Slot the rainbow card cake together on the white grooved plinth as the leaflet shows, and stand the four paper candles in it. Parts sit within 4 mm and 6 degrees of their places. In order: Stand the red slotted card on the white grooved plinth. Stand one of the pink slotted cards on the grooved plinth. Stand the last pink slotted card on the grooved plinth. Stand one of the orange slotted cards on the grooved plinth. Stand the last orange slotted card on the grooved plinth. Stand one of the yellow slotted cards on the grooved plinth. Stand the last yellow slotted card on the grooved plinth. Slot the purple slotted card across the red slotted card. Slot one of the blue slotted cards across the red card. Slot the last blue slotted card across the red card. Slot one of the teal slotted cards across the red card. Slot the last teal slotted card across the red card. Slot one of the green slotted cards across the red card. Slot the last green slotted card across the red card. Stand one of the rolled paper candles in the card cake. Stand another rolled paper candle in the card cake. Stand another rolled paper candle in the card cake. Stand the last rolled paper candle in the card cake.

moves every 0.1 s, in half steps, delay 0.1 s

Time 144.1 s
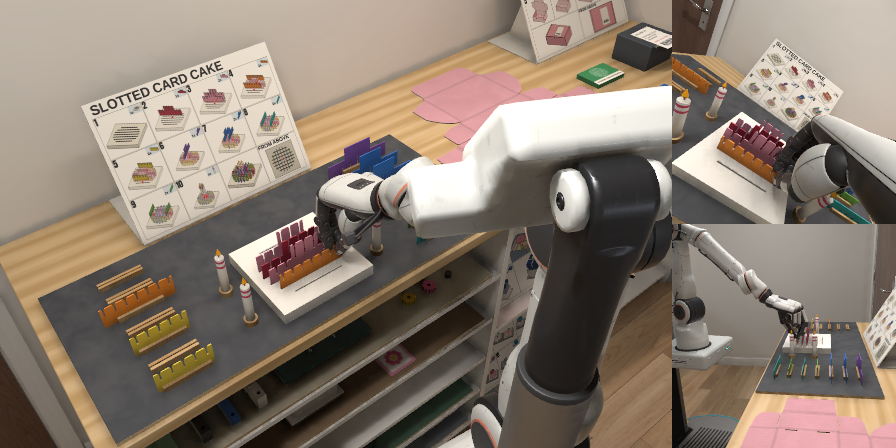C541 R492709474486598516442479579000t521558676i533576678m509576678r485561579l469560572e554598359

R499498498t500499500i499502500m500502500
R501494498t500498500i500502500m500502500
R503486497t500494500i500505500m500506500r500499502l500499502
R503476497t501492500i501507500m500507500
R501456498r500497509l501497507
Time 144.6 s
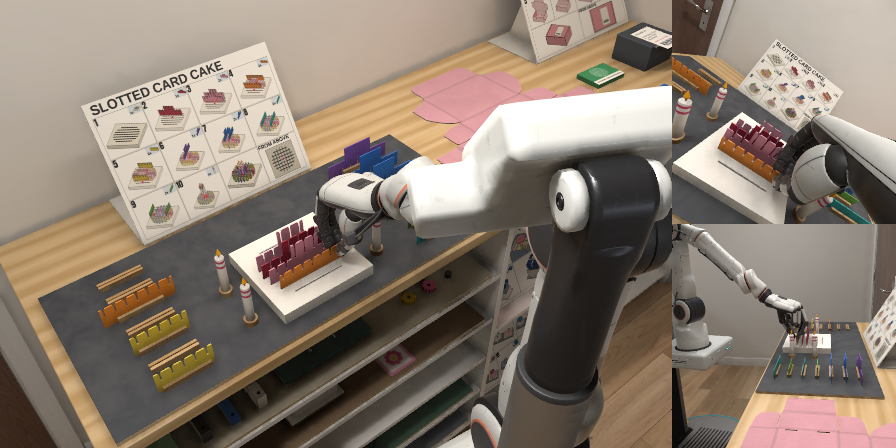C541 R493708474486598516442479579004t520554677i533579678m509580678r485560579l469560572e554598357

R497440497r500498506l502496506
R476432496499500498500l501498507
R448434493497500497500r501498505l500500504
R425448490l500501504
R413462486498502499500r500499504
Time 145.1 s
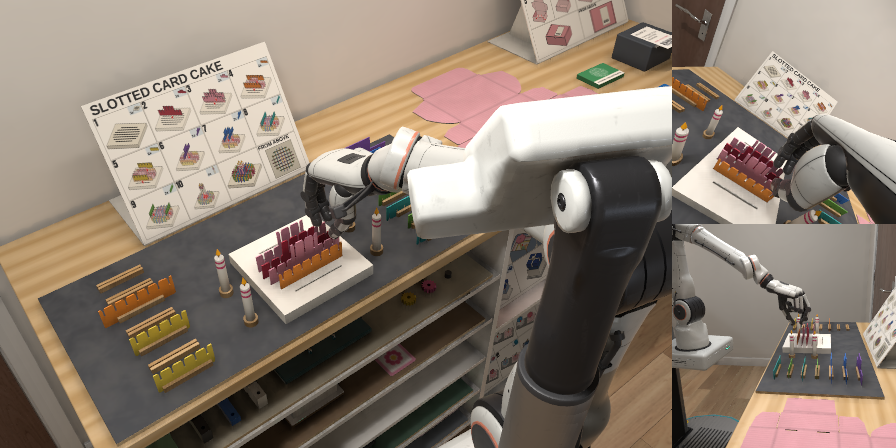C541 R487693472487598515442480579016t521548677i533585678m509585678r486557588l469556581e557599351

R402476483498502499500r500501502l501500502
R396484483498502499500r500501502l501499501
R396492483498500499500r500501502l501499501
R391496482498500499500
R392504484498502499500
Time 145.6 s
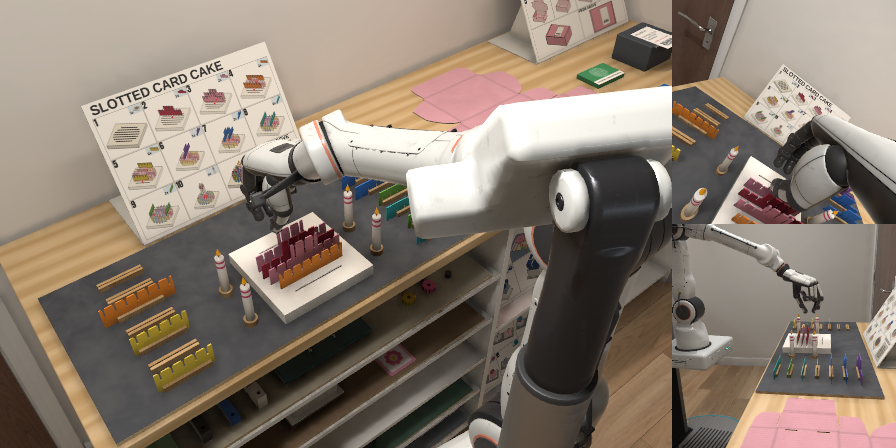C541 R461687468490599513442484580016t521547677i533585678m509585678r486557593l470556584e553598360

R394510483
R398516482498500501500
R398524482498500501500
R403536485498502501500
R409546486498502501500
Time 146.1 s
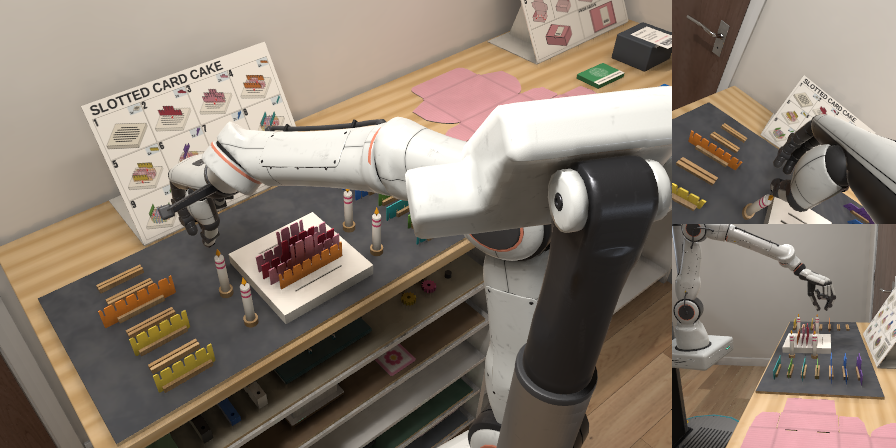C541 R431690463493599511443487581016t521547677i533585678m509585678r486557594l470555585e538601372

R426558487498500501500
R445568490498500501500
R470558496
R489536499
R502516501
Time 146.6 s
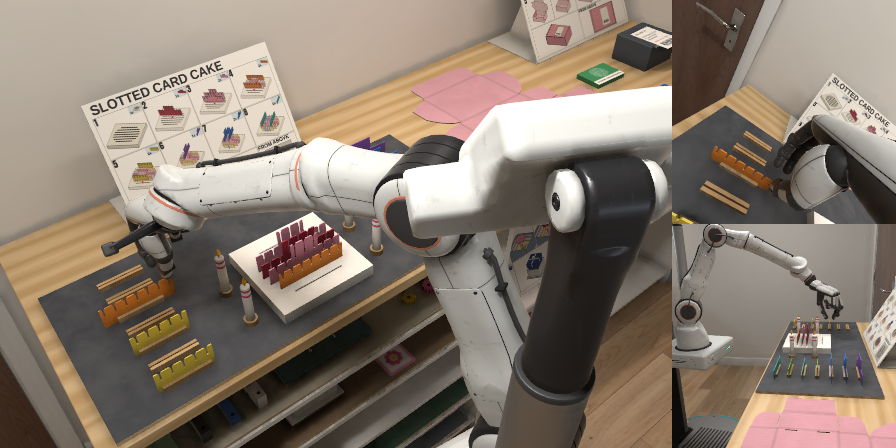C541 R412706460495600508444490582016t521547677i533585678m509585678r486557594l470555585e521607380

R506510500
hold
hold
hold
R502498499
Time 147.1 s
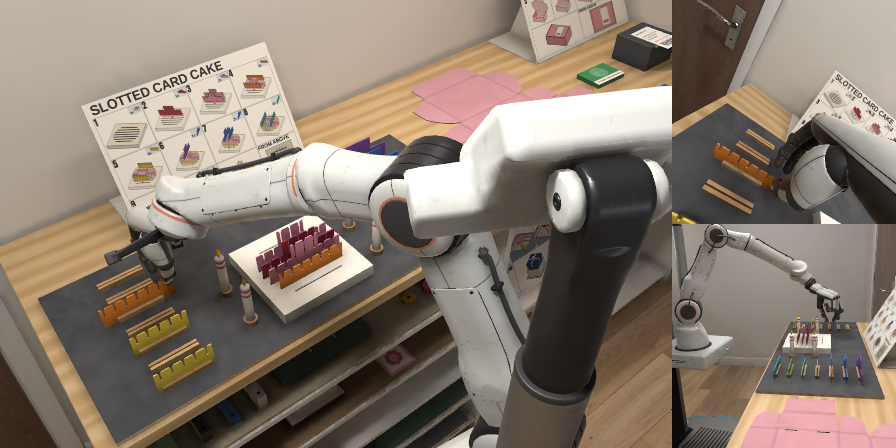C541 R412709460494599509444489582016t521547677i533585678m509585678r486557594l470555585e521607381

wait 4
R504496499
R506496500
hold
hold
hold
R502506499t500505500i500496500m500496500
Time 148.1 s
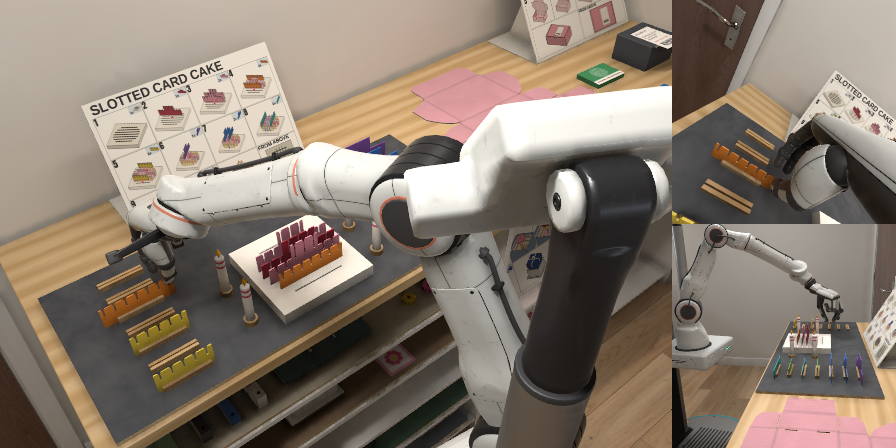C541 R413709460494599509444489582016t521547677i533585678m509585678r486557594l470555585e521607381

R502516499m500495500
R504522499t500505500i500496500m500495500
R504520499t500505500i500495500m500495500
R504512499t500504500m500495500
Rt500504500i500495500m500495500
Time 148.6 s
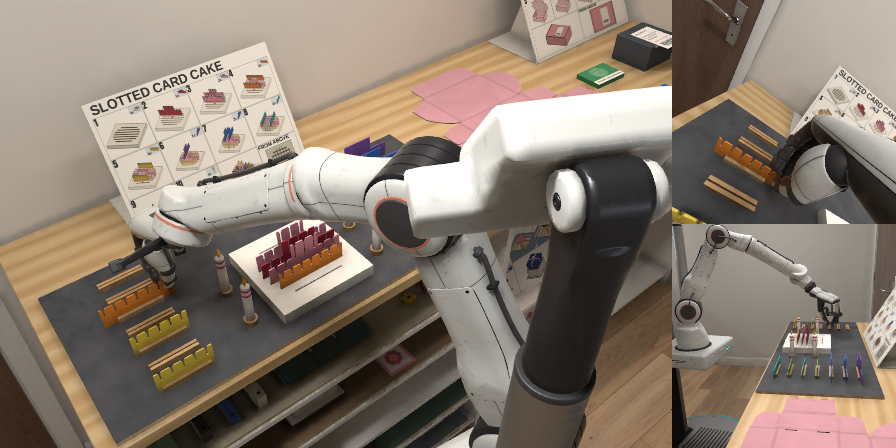C541 R413714460494599508444489582003t522554677i533579678m509579678r486557594l470555585e519608382

Rt500505500i500495500m500495500
Rt500505498i500498499m500497498
Rt502517494i498494497m499493496r500501497l500501497
R502496499t503528488i497490495m499488493r500500496l501500496
R502484499t503529487i497488494m499486492r500500496l501501496
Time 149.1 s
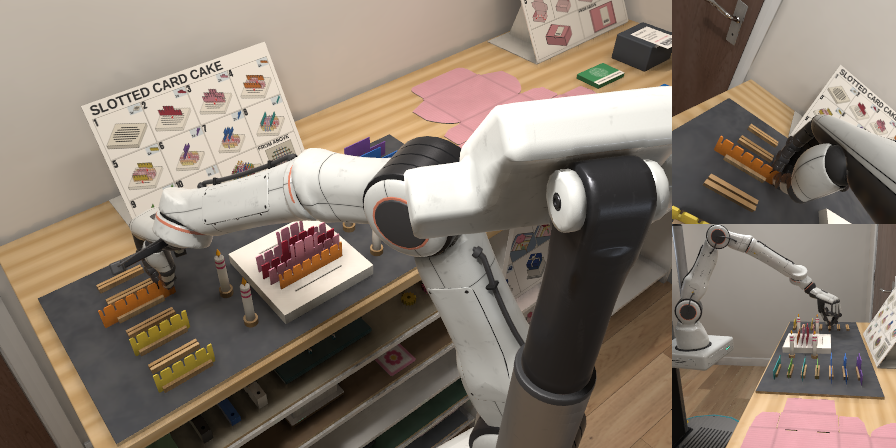C541 R413714460494599509444489582000t522557676i533575677m509576678r486557592l470556583e519608382

R502468501t503529488i497487495m499485492r500500496l501501496
R509444504r500500496
R521428509498500501500r499500496l500501497
R545422519r499501496l500501497
R569434531498498499500
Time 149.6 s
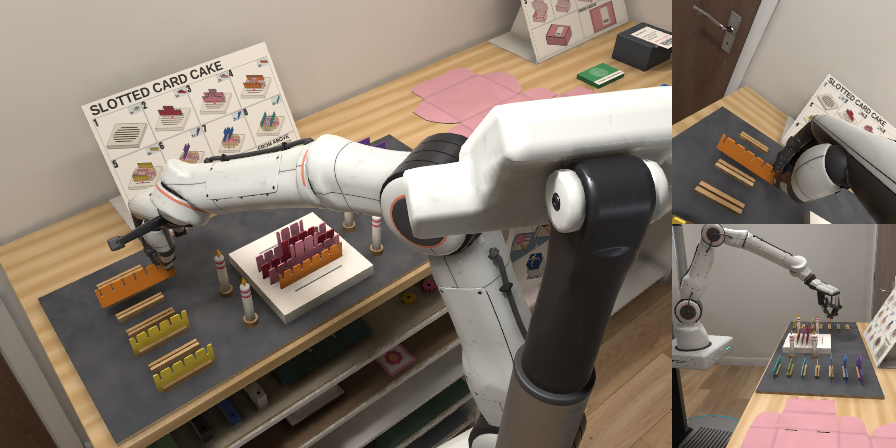C541 R416701462493599508444489582000t521558676i532576678m509575677r486557586l470557577e523606380

R583448539r500501496l500501497
R591460544496500501500
R598468546496500499500r500501497l500501497
R598476546496498499500
R595484544r500502498
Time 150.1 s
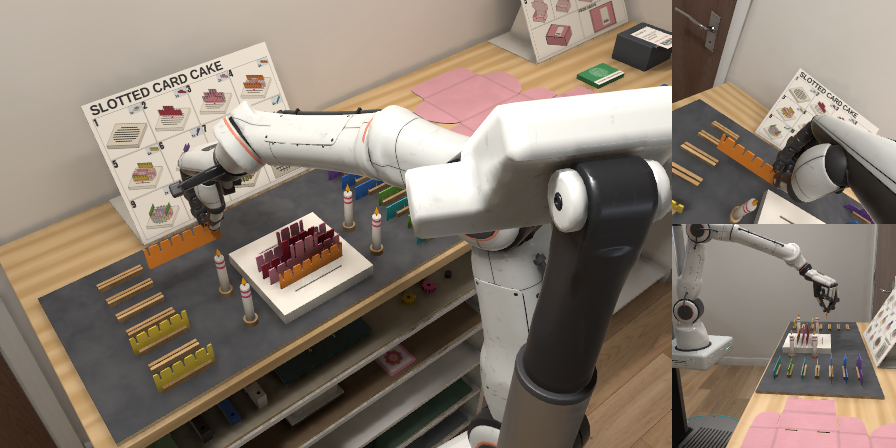C541 R439689473493600506443491582000t521558676i532576678m509575677r486558581l469559573e537601376

R598492546498498499500
R599500545498498499500
R598510546498500499500r499502499
R596522546498500499500
R588538540498498499500
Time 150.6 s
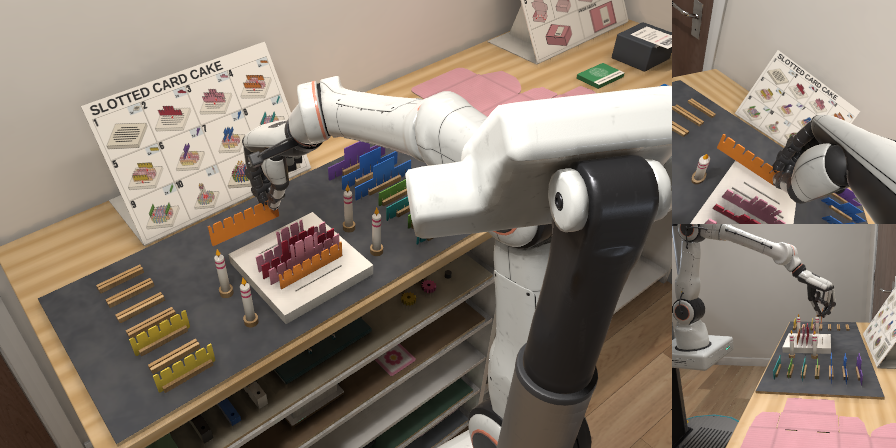C541 R465690486493600503442493581000t521558676i532576678m509575677r486561579l469559572e544600375

R571554532
R552564523499500498500
R525554510
R511534503
R504516499
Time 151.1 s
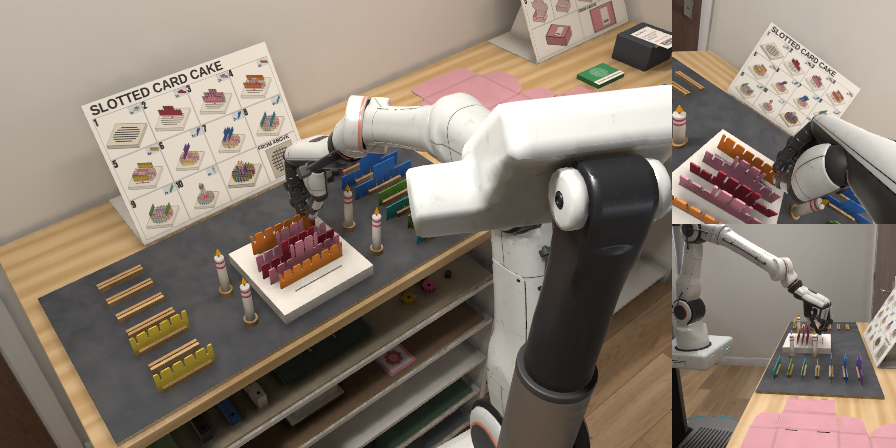C541 R479704493493600501441495580000t521558676i532576678m509575677r485561579l469559572e545601381

R501506498
R499500498500500500500
hold
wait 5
R499500498
hold
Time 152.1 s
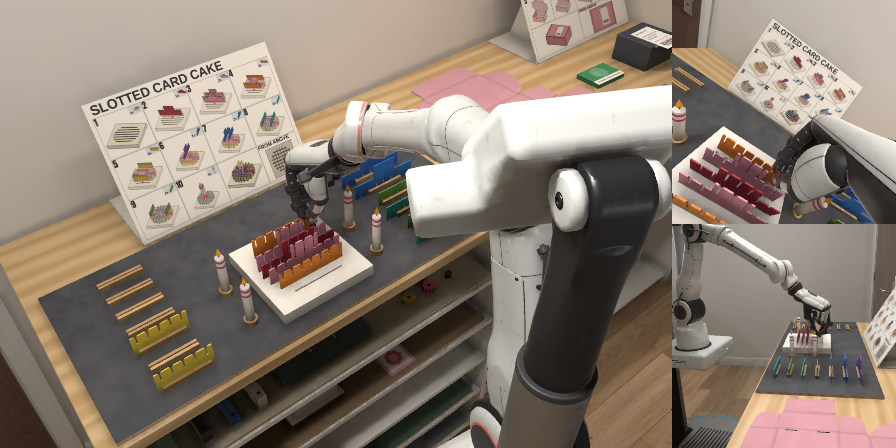C541 R479705493494600501441495580000t521558676i532576678m509575677r485561579l469559572e544601381

hold
hold
R502500499501498502500
R504502499
R504504499
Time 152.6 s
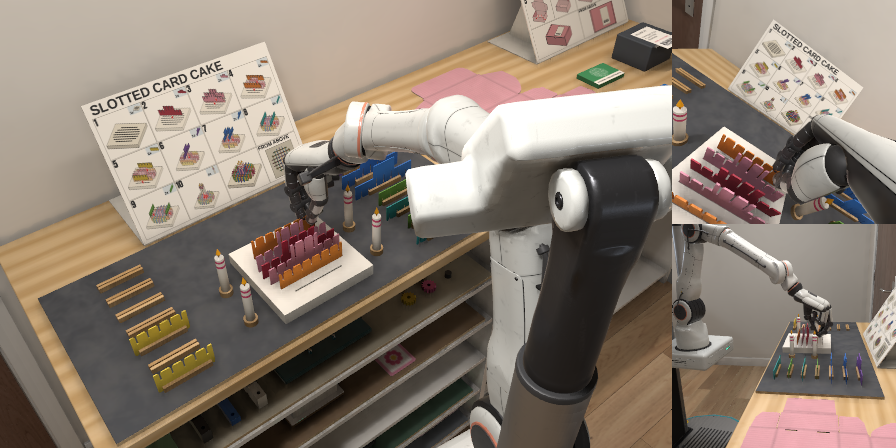C541 R479706493493600501440495580000t521558676i532576678m509575677r485561579l469559572e544601382

R503504497499498502500
R501506498
R504506499
R504504501
R504502501499500502500
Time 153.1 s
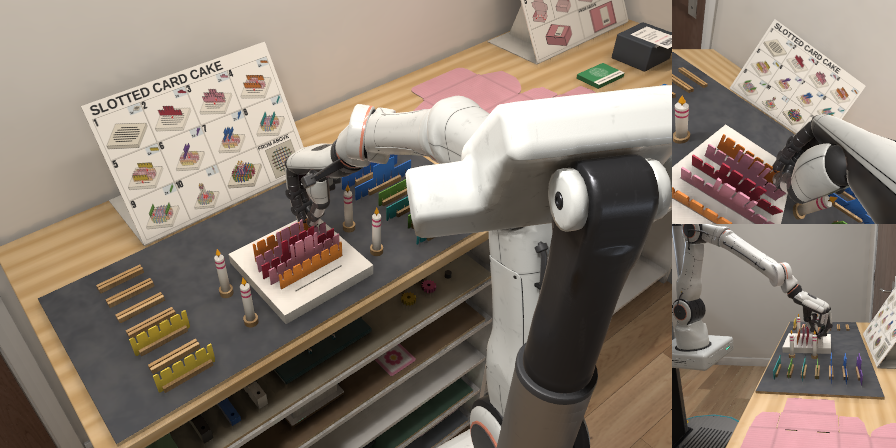C541 R479708493492600501439495579000t521558676i532576678m509575677r485561579l469559572e544602383

R504502501
R504500501500500500500
R499500498503500497500
R497500497503500495500
R499500496503500495500
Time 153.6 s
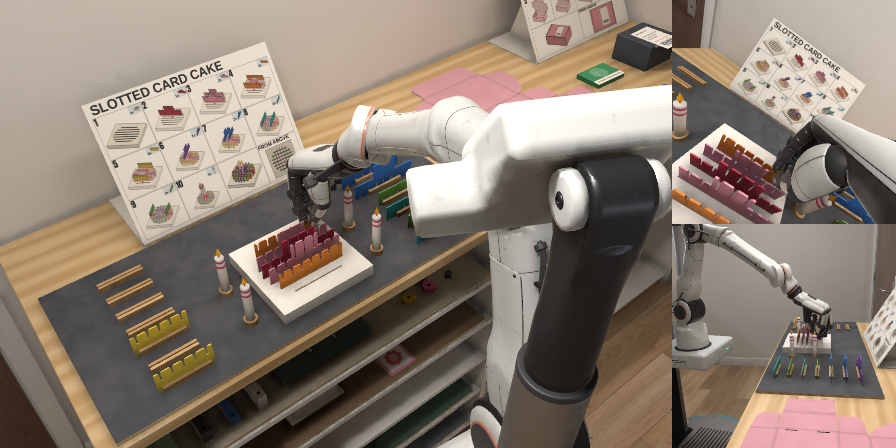C541 R479708493492600501439494579000t521558676i532576678m509575677r485561579l469559572e544602383

R499498496503500497500
R499498496503500497500
R497500497503500495500
hold
hold
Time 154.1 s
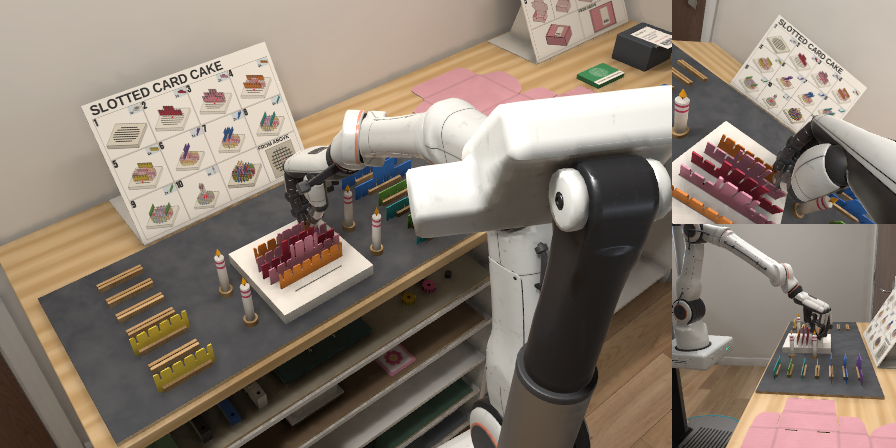C541 R479709493496600504439495579000t521558676i532576678m509575677r485561579l469559572e544602382

hold
Rt502521492i499491496m498489494
Rt501507498i500497499m499496498
R502500499t500499500i500501500m500501500
Rt500499500i499501500
R500498500t500499500i499502500m501502500
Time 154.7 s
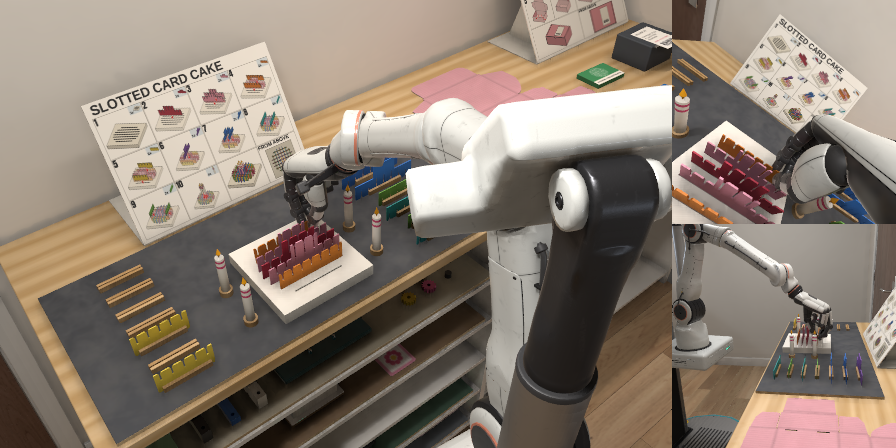C541 R479709493496600504439495579000t521556676i533577678m509577678r485561579l469559572e544602382

R500494500t500499500i500502500m500502500
R501486502t500495500i500506500m500506500r500499502l500499502
R499474502t500492499i501507500m500507500
R497456497t500492500m500506500r500497508l501497507
R495440489t500496500r500498505l501499504
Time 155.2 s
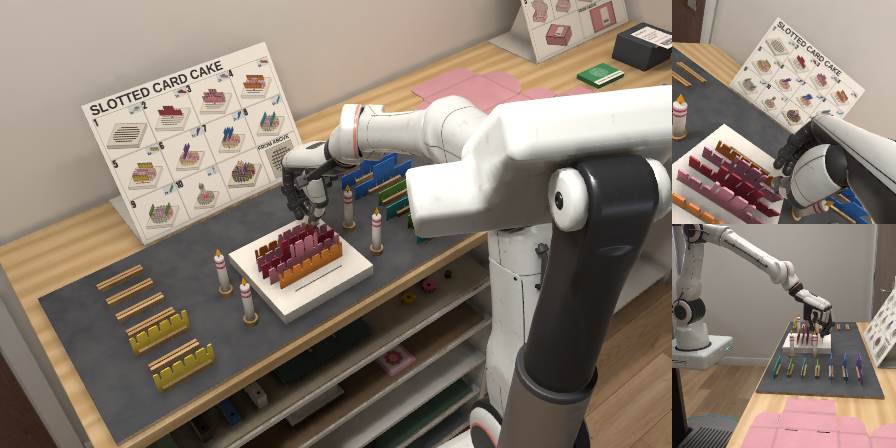C541 R478705493496600504439495579012t521550676i533584678m509583678r486560581l468558574e544602382

R483432467502500501500r500496506l501498507
R468438444r500499507l501499506
R457450427
R453464418500502500500r500501505
R447478413l501500501
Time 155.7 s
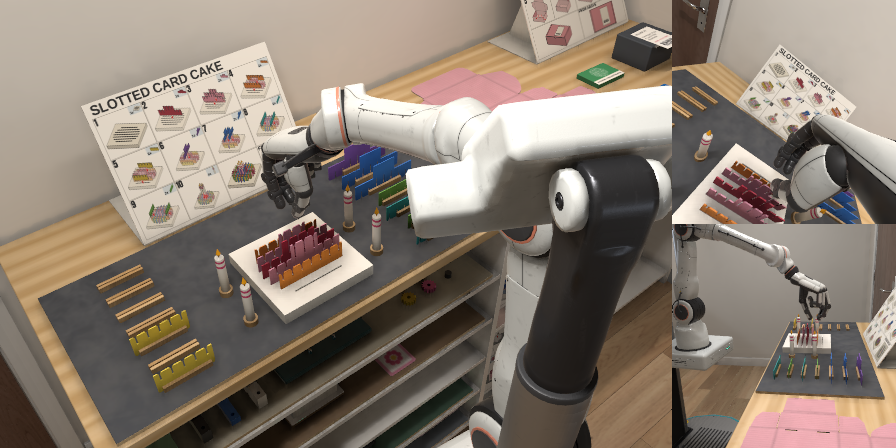C541 R470690480495600505440493580017t521547676i533585678m509585678r486557592l470556584e548599370

R447488413500500500500
R447496411500500500500
R450500414501502502500
R447506413
R447510413
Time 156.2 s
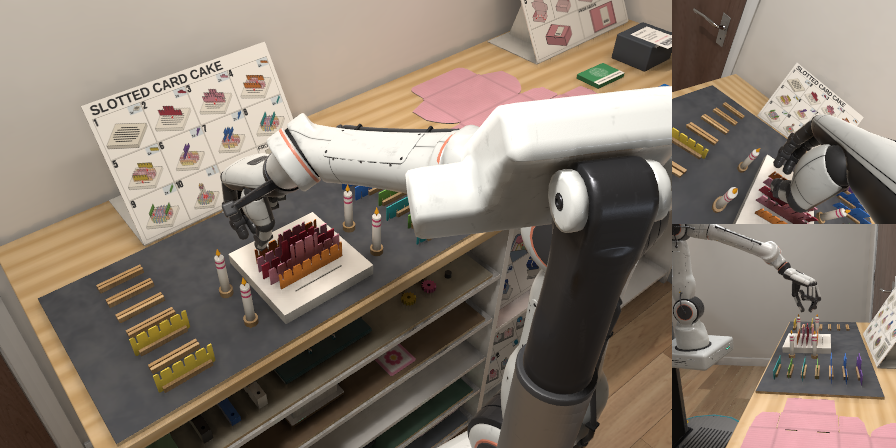C541 R456688457495600507441491581017t521547676i533585678m509585678r486557594l470556584e554598360

R447514413498502501500
R448518415501502502500
R450524416
R451526418499500502500
R451534418
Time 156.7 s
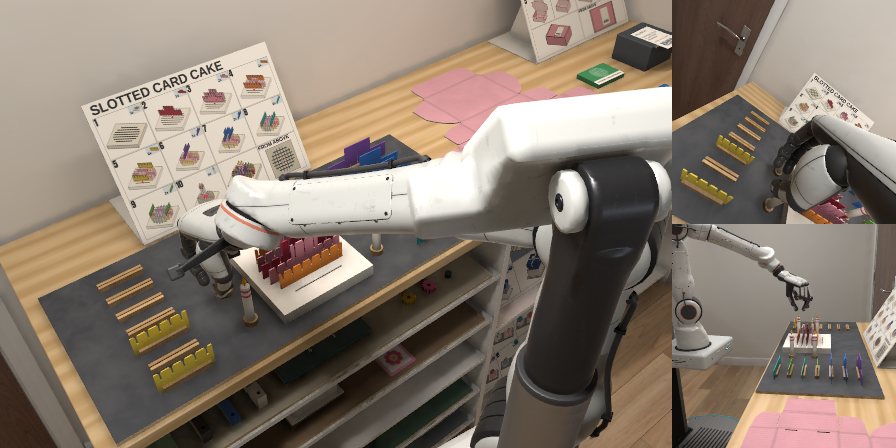C541 R441693433494599509443490581017t521547676i533585678m509585678r486557594l470556584e556598359

R454542423499502502500
R461550432
R469552448
R484542471
R495528489
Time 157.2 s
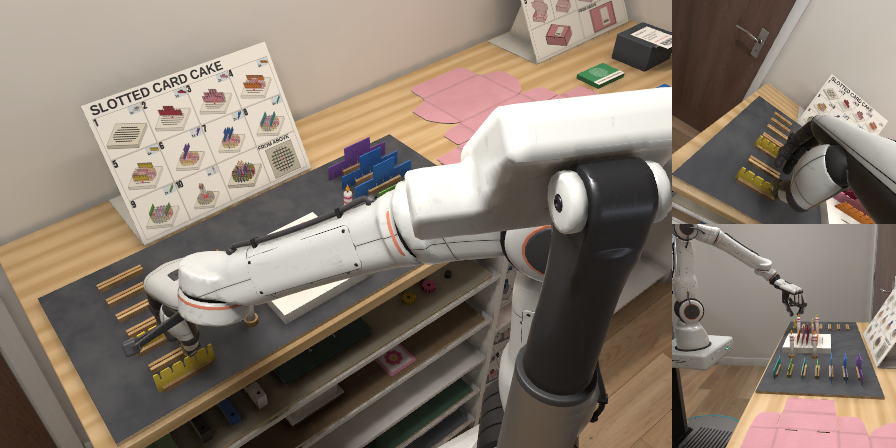C541 R430705415494599509444489582017t521547676i533585678m509585678r486557594l470556584e548599362

R501512498
R502506499
hold
R502500501500500500500
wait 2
R502498499
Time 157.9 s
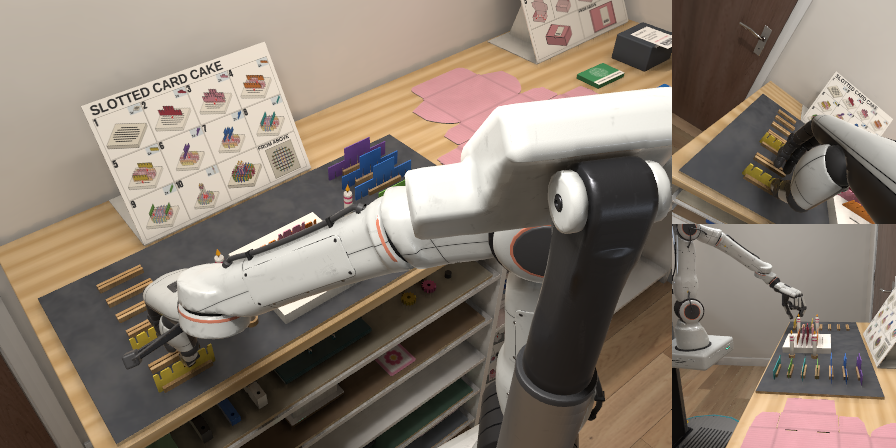C541 R430709415494599508444489582017t521547676i533585678m509585678r486557594l470556584e545599363

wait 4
R502498501
hold
hold
R504508499t500502500i500498500m500498500
R504518499502500501500t500504500i500496500m500495500
R502522499
R502520499t500504500i500496500m500495500
R502512501t500504500i500496500m500495500
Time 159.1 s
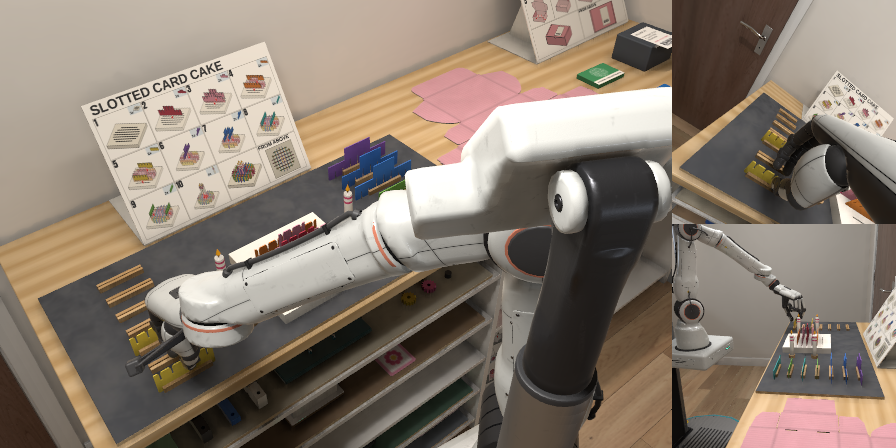C541 R430711414493599509444488582011t521550676i533583678m509582678r486557594l470556584e544599363

Ri500496500m500495500
Rt500504500i500495500m500495500
Rt500504500i500495500
Rt500504499i500499499m499498499
R502496499t501515495i499495497m499493496r500500497l500500497
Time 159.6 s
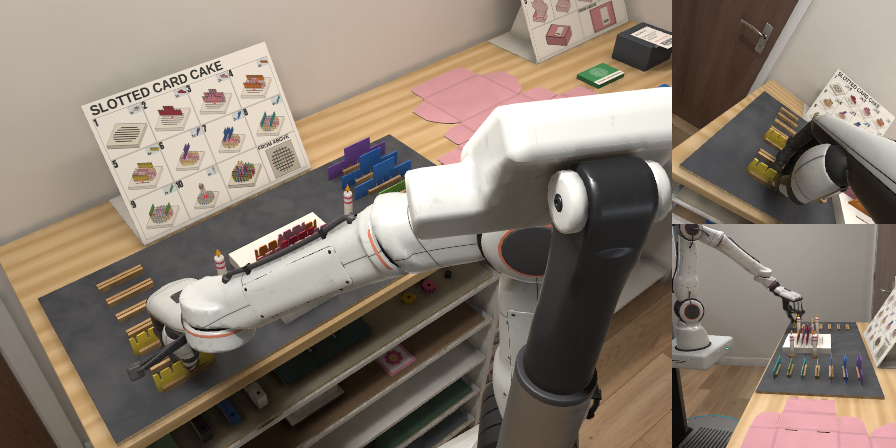C541 R430714415493599509444488582000t522554677i533576678m509575678r486557594l470556584e543599363

R502484499t503526489i497490495m499488493r500500496l501500496
R504468501t503528488i497488495m499486492r500500496
R513442509t503528488i497487495m498485492r500500496l501501496
R524424520t503527489r500500496
R543418536501498502500r500501496l501501497
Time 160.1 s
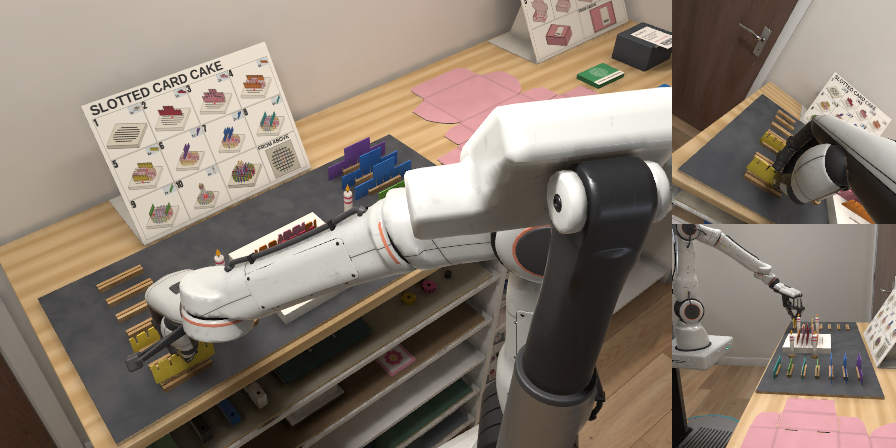C541 R431707415493599510444488582000t521558676i533575677m509575677r486557589l470556580e547599362

R561428550501498502500r500501496l500501497
R572438559501498504500
R578450564r500501496l500501497
R583460569501500502500
R584466570502498501500r499501497l500501497
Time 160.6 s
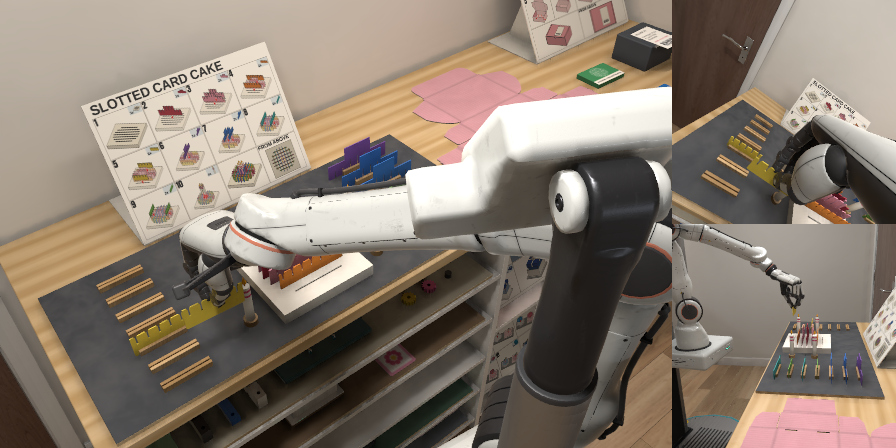C541 R447689429490599510443486581000t521557676i533575677m507574677r486558584l470558575e565599355

R584476570503498503500
R583486569r499502498l500501498
R581500567502500501500
R578510566502498501500
R573526561502498501500r500502499
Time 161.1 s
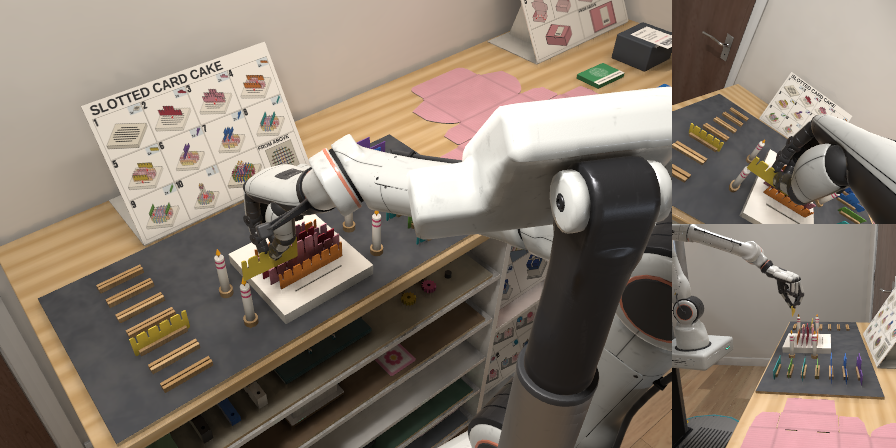C541 R469684448486598511442483580000t521557676i533575677m507574677r486560580l469559572e568601344

R565542555502500501500
R553558543502500501500
R537564529
R524566518502500499500
R513556511
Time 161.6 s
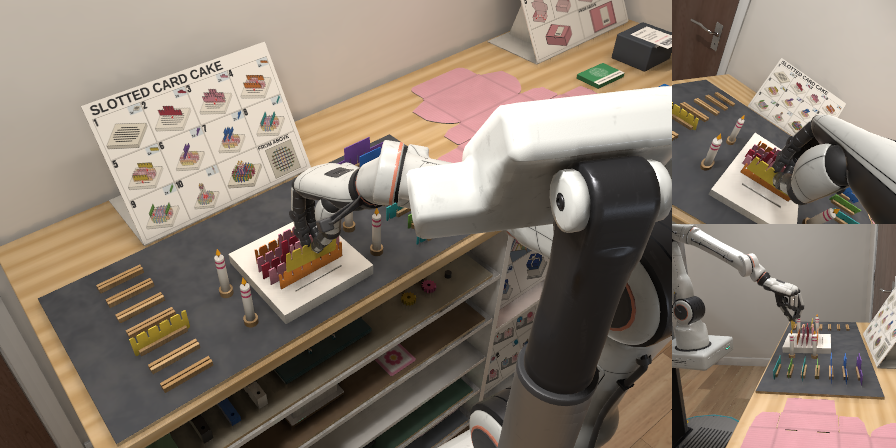C541 R484695461484598511441481579000t521557676i533575677m507574677r486561579l469559572e561600346

R507540504
R502522499
R501510498
hold
R500500500
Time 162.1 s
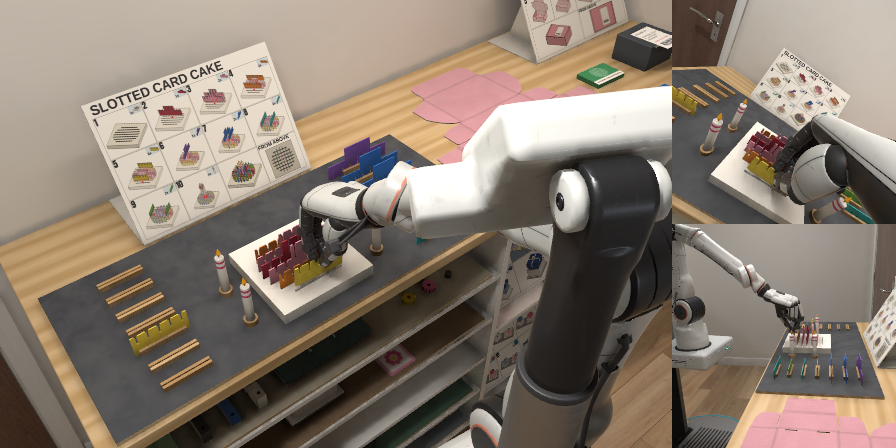C541 R485705463484598512441481579000t521557676i533575677m507574677r486561579l469559572e558599350

hold
Rt502527489
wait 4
R499500498
hold
hold
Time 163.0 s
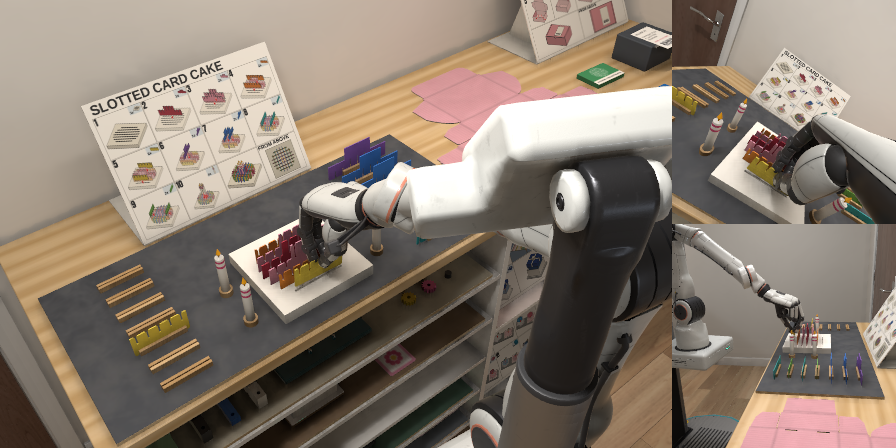C541 R485705463484598512441481579000t521557676i533575677m507574677r486561579l469559572e558599350

hold
R500504500501498502500
R500508500
R500508500501498502500
R501504502
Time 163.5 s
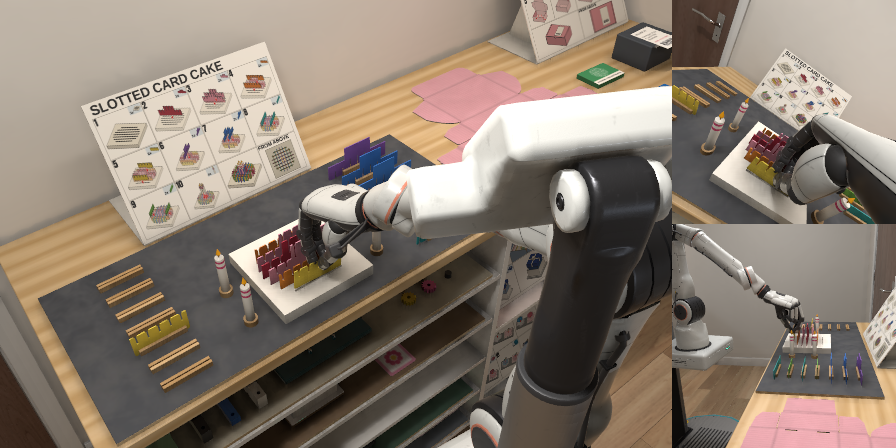C541 R485706463483598512441480578000t521557676i533575677m507574677r486561579l469559572e558599351

R502504501499500502500
R505502503
R505502503
R504502501501500498500
R501502498503500495500
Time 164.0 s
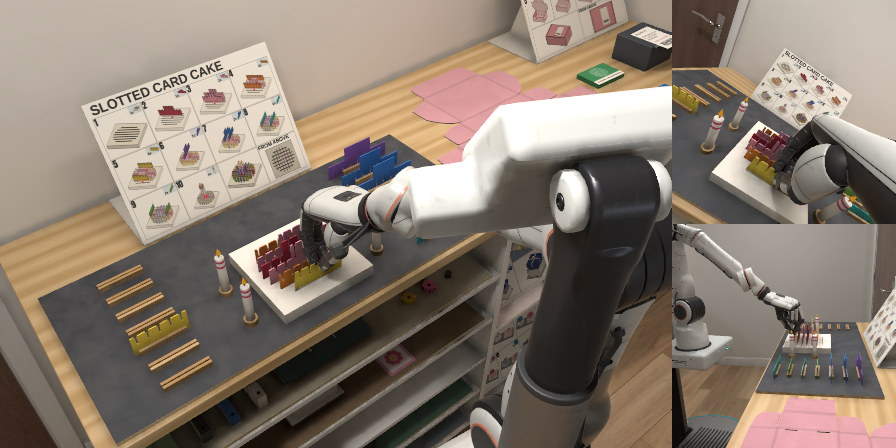C541 R485708463482598511441480578000t521557676i533575677m507574677r486561579l469559572e557599352

R497502497503500495500
R497504497503500497500
R498504499503500497500
hold
R500498500
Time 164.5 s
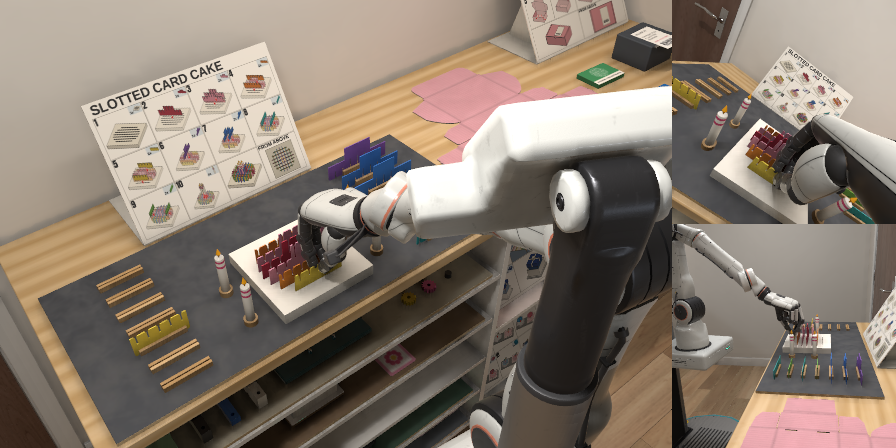C541 R485709463486598514440480577000t521557676i533575677m507574677r486561579l469559572e557599352

hold
hold
R500500500t501521492i498490496m501489495
Rt500507498i499497499m500496499
R502502499t500499500i500501500m499500500
Rt500499500i500501500m499501500
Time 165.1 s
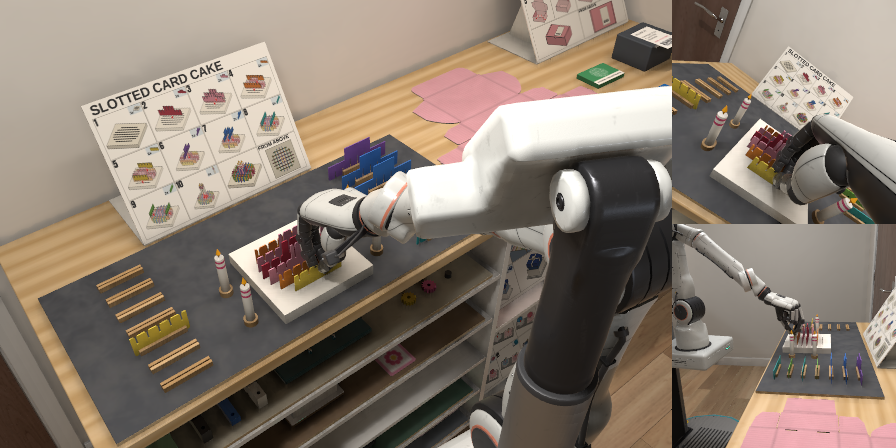C541 R485709463486598514440480577000t521557676i533575677m509574678r486561579l469559572e557599352

R501498498t500499500i500502500m500502500
R503494497t500499500i500502500m500503500
R503486495t500495500i500506500m500507500r500499502l500499502
R501476496t500493500i500507500m500508499
R495462495m501506500r500497508l500499506
